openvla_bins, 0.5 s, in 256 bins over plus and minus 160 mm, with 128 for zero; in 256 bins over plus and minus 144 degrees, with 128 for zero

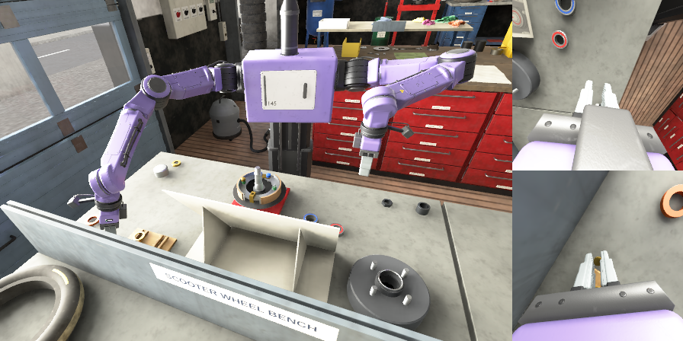R -456 207 839, -21 85 48, -40 -52 76, 15. L 334 -5 819, 6 80 59, 37 -57 73, 21. Base. Camera 672, -7 -81 -59

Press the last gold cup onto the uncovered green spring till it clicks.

213 90 130 127 112 116 0 128 128 128 128 128 128 56 128 128 128
